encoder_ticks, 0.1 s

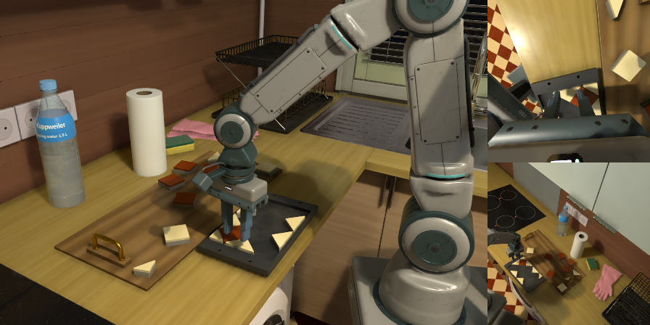R joints 16 7 9 128 -2 45 -65, 413 -50 66, -1 -1 -100, 86 -51 0, 32. Torso joints 488. Base. Camera 320 667 559, 10 -90 -43, -99 -12 2
2233,2129,2150,3506,2021,2563,1311,32,488,0,0,2048

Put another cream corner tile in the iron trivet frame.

2192,2188,2161,3425,2012,2583,1411,32,488,0,0,2048
